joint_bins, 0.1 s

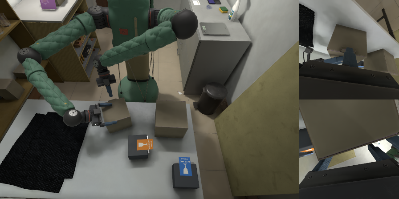R joints 87 40 -97 89 -26 65 -81, 787 -48 892, -39 82 -41, -92 -38 12, 110. L joints 117 11 -117 119 -106 80 -49, 657 -80 897, 53 21 -82, -38 93 0, 0. Torso joints 542. Base. Camera 1210 181 1657, -57 -1 -82, -4 100 1

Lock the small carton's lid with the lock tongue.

128 128 128 128 128 128 128 255 126 127 126 127 125 127 129 3 128 128 128 128
